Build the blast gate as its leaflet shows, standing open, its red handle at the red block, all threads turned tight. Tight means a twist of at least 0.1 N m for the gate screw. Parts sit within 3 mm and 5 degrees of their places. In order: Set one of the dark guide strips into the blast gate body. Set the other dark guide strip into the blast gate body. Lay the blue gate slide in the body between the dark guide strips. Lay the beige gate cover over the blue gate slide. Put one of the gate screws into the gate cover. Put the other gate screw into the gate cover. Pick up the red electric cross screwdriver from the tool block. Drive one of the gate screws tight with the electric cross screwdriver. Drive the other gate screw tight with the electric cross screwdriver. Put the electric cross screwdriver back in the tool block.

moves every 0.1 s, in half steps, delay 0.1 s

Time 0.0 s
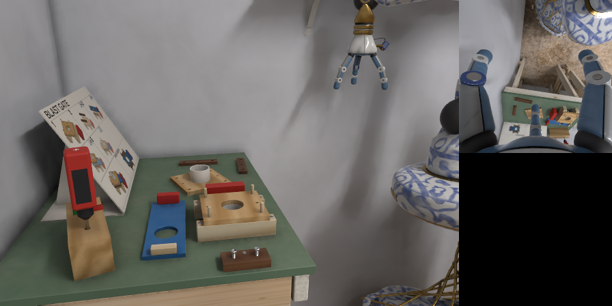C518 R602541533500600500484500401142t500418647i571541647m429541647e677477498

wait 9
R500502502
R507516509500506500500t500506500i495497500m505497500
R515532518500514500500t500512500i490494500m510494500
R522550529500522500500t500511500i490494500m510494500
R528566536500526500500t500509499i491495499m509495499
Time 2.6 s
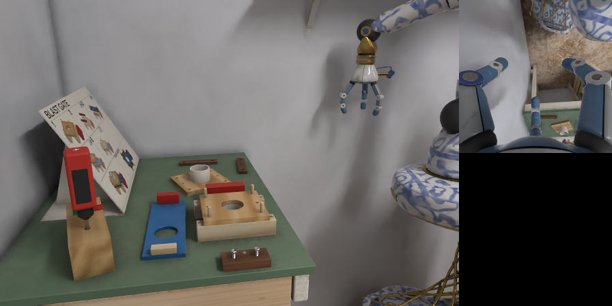C518 R610563545500600500455500410097t500442647i549528647m451528647e673477498

B520513518
B526517523
B531520527
B535523532
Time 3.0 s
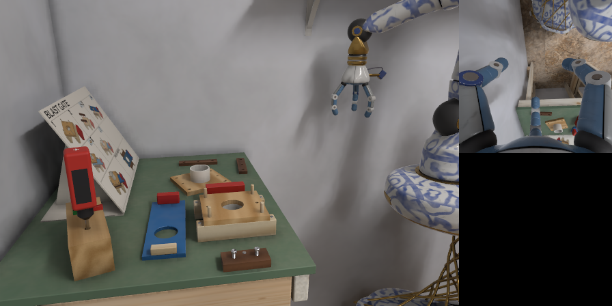C518 R597563536500600500461500408097t500443647i549528647m451528647e661477492

B539526536
B543529540
B546531542
B549533544
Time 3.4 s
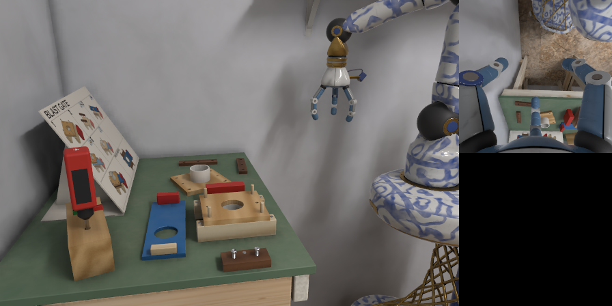C518 R575563518500600500471500404097t500443647i549528647m451528647e642477481

B550534545
B551535547
B551535547
B550534546
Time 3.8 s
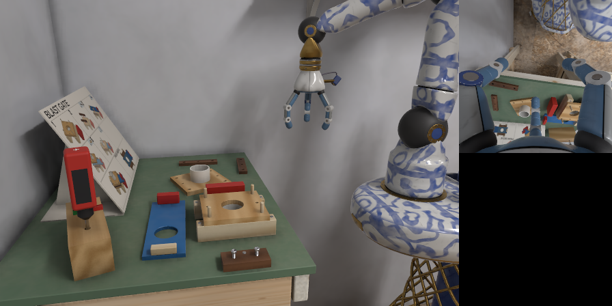C518 R549563492500600500484500401097t500443647i549528647m451528647e621477464

B550534545
B548532543
B544530540
B541528538
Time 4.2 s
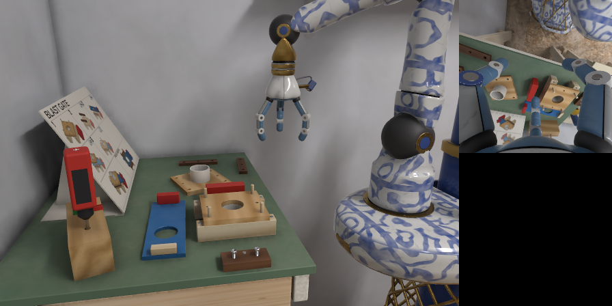C518 R528563464500600501497501400097t500443647i549528647m451528647e603477446

B538525535
B534522530
B528518525
B523515521
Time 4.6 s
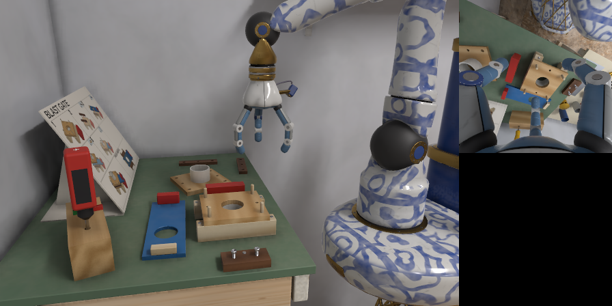C518 R515563441500600500506500400097t500443647i549528647m451528647e592477432

B517511516
B512508510
B506504505
hold
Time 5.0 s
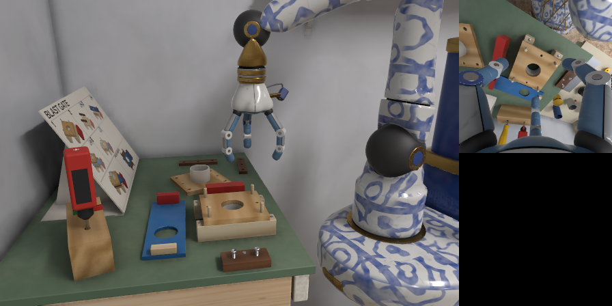C518 R510563431500600501511501401097t500443647i549528647m451528647e588477426

hold
hold
hold
hold
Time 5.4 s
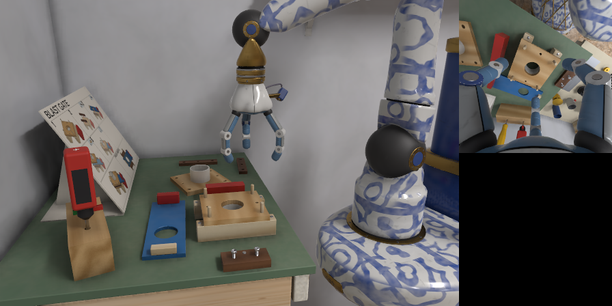C518 R510563431500600500511500401097t500443647i549528647m451528647e588477426

R494504517t500501500i499499500m501499500
R487510538t500506500i494497500m506497500
R477518560t500511500i490494500m510494500
R471522573t500511500i490494499m510494499
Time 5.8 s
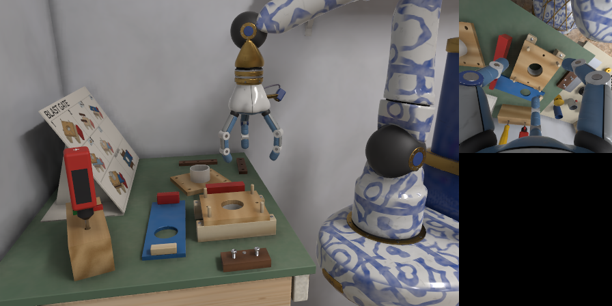C518 R508565436500600500511500401091t500446647i546527647m454527647e584476424

R467526586500500500500i490494494m510494494
R465526596t500509494i490494489m510494489
R464528602t500511490i492495491m508495491
R465528601t500511488i496498494m504498494
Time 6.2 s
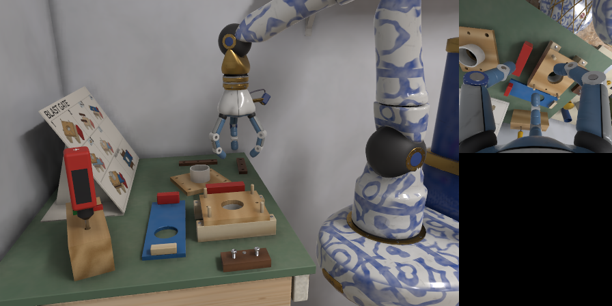C518 R501570455501600500511500401061t500458644i532519639m468519639e566478420

R463528600t500505494i498499496m502498496
R462528602
R465528601t500499500i499499498
R465528601501500503500t500501498
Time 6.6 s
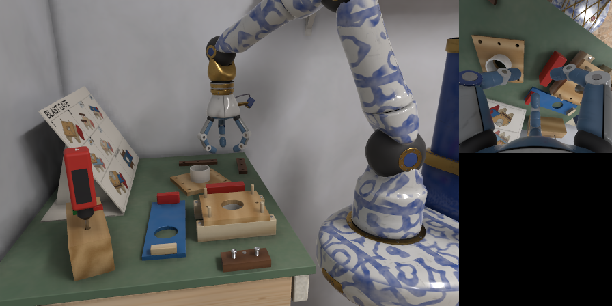C518 R493576476501600500511500401051t500466636i529517634m471516634e546486424

R462528602t500502501i496497498m504498498
R462528602t500499502i499500500m500501500
R462528602t500501500i499500500m501500500
R462528602t500500498i502501501m499501501
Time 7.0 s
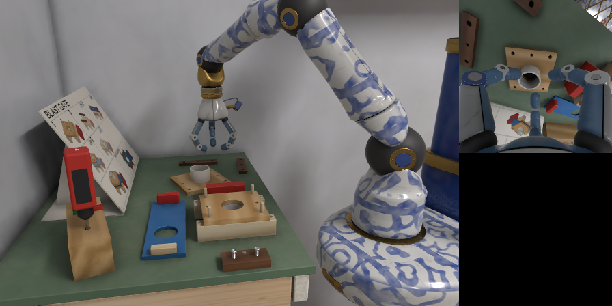C518 R485582497501600500512500401048t500466637i527515633m473516633e531497437

R462528602
R465526601
R468524589e474580576
R474524576501502503500e482576569
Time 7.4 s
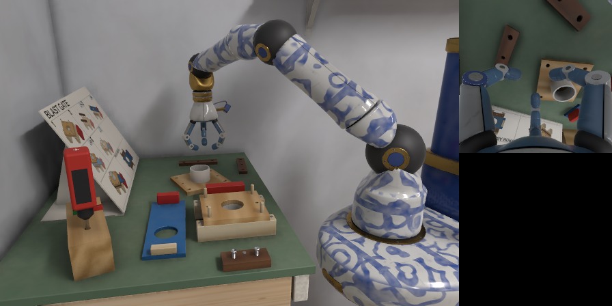C518 R477588517501600500512500401049t500467634i528516634m472516634e523514454

R480524554
R486522535
R493516516
R498510505
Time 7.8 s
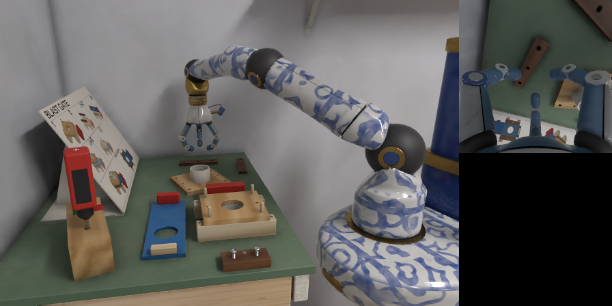C518 R473593527501600500511500401049t500467634i528516634m472516634e522524463

R499504502
R499502502
hold
hold
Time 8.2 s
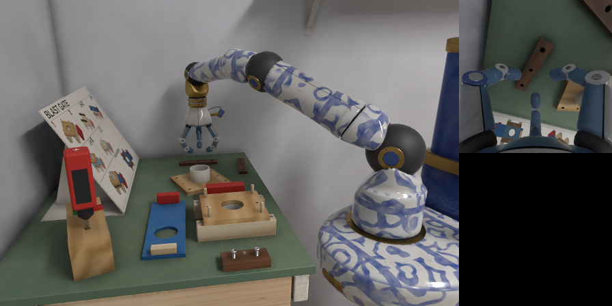C518 R473594528500600500511500401049t500467634i528516634m472516634e522524463

hold
hold
R496514498
R493530497500498500500
R492540498
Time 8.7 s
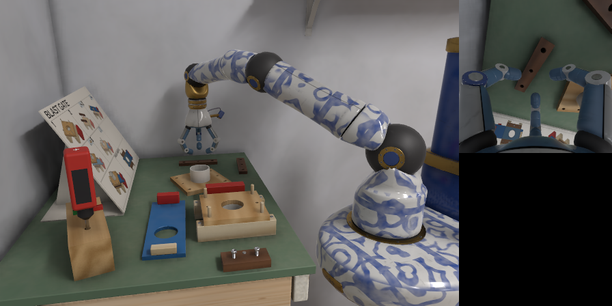C518 R472597527500600500512500401049t500467634i528516634m472516634e521525463

R494542499500498500500
R496536500
R498528499
R500520500
